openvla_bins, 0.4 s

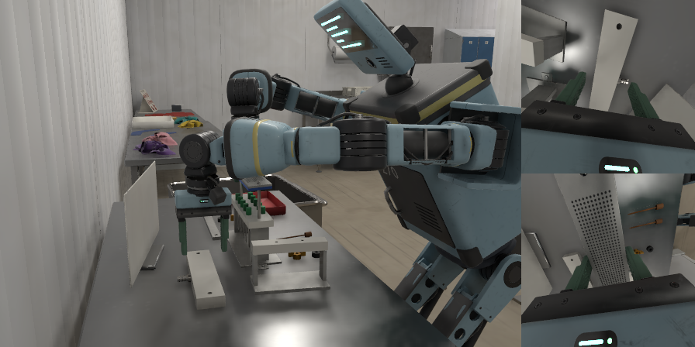R -30 5 1166, 6 97 23, 97 -11 22, 56. L -119 154 968, 0 98 22, -97 5 -23, 72. Base. Camera 449, -1 -98 -22

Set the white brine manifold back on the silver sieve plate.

127 129 131 128 127 128 106 128 128 128 128 128 128 168 128 128 128
